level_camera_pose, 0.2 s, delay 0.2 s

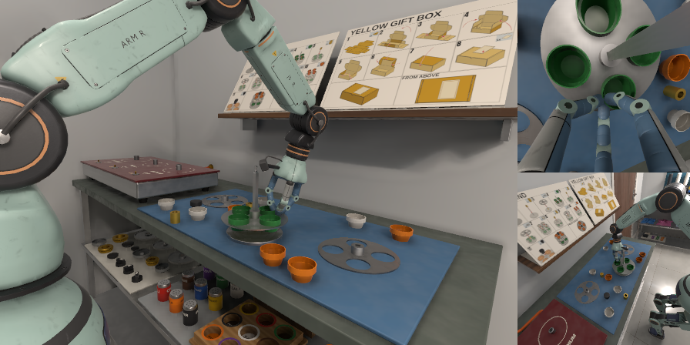R 58 222 721, -26 96 6, 0 -6 100, 1, tips 0 -8 146, 9 5 146, -7 4 145. Base. Camera 291, 0 17 99, 100 -2 0
R515555430474596506500494600001t500500500i500500500m500500500 B500500500

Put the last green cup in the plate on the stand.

R515555430474596506500494600006t500497500i503502500m497502500
